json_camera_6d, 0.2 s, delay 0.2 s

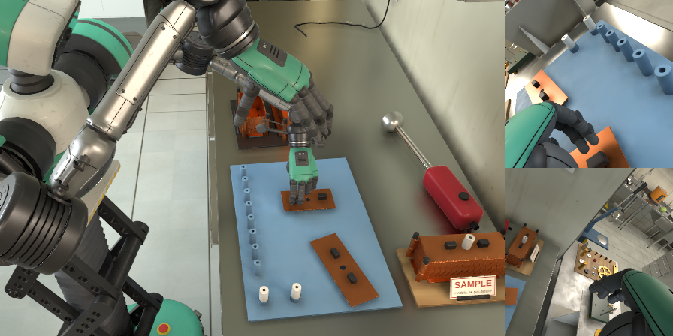R 38 -62 675, -1 73 68, 98 13 -12, 96, tips 15 -12 123, 21 106 124, 4 106 125, -13 107 122, -28 104 102. L 115 73 1320, -2 73 68, -9 -68 73, 29, tips 15 -25 124, 24 -70 125, 6 -68 126, -10 -41 66, -21 -39 60. Base. Camera 990, 1 -73 -68
{"right": {"position": [0.038, -0.062, 0.675], "rotation": [0.180, -0.667, 0.722, 0.984, 0.133, -0.122], "gripper": 0.096, "thumb": [0.015, -0.012, 0.123], "index": [0.021, 0.106, 0.124], "middle": [0.004, 0.106, 0.125], "ring": [-0.013, 0.107, 0.122], "little": [-0.028, 0.104, 0.102]}, "left": {"position": [0.115, 0.073, 1.320], "rotation": [-0.996, 0.047, -0.075, -0.087, -0.681, 0.727], "gripper": 0.029, "thumb": [0.015, -0.025, 0.124], "index": [0.024, -0.070, 0.125], "middle": [0.006, -0.068, 0.126], "ring": [-0.010, -0.041, 0.066], "little": [-0.021, -0.039, 0.060]}, "base": [0.000, 0.000, 0.000]}

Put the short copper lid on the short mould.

{"right": {"position": [0.038, -0.062, 0.675], "rotation": [0.180, -0.668, 0.722, 0.984, 0.133, -0.122], "gripper": 0.096, "thumb": [0.015, -0.012, 0.123], "index": [0.021, 0.106, 0.124], "middle": [0.004, 0.106, 0.125], "ring": [-0.013, 0.107, 0.122], "little": [-0.028, 0.104, 0.102]}, "left": {"position": [0.115, 0.080, 1.326], "rotation": [-0.996, 0.048, -0.074, -0.087, -0.681, 0.727], "gripper": 0.016, "thumb": [0.015, -0.031, 0.124], "index": [0.024, -0.063, 0.125], "middle": [0.006, -0.058, 0.126], "ring": [-0.010, -0.041, 0.066], "little": [-0.021, -0.039, 0.060]}, "base": [0.000, 0.000, 0.000]}
